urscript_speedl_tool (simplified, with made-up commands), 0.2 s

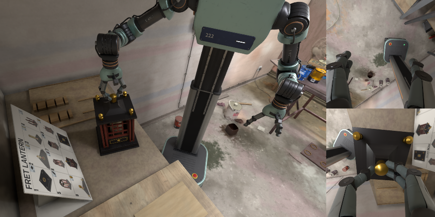R -164 526 645, 0 100 1, -88 0 -47, 22, tips 0 -20 145, 12 19 147, -12 19 146. L 551 613 597, 0 100 0, -96 0 27, 126, tips 0 75 145, 12 -74 147, -12 -74 147. Base. Camera 1669, 7 67 74, 99 -11 0

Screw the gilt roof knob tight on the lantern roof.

right: speedl(in_tool([0.003, 0.000, 0.001, 0.02, 0.02, 2.16]), a=5)
right: rq_move(241)
right: set_thumb([0.000, 0.000, 0.000])
right: set_index([0.000, 0.000, 0.000])
right: set_middle([0.000, 0.000, 0.000])
left: speedl(in_tool([0.000, 0.000, 0.000, 0.00, 0.00, 0.00]), a=5)
left: rq_move(0)
left: set_thumb([0.000, 0.000, 0.000])
left: set_index([0.000, 0.000, 0.000])
left: set_middle([0.000, 0.000, 0.000])
set_base([0.000, 0.000, 0.00])
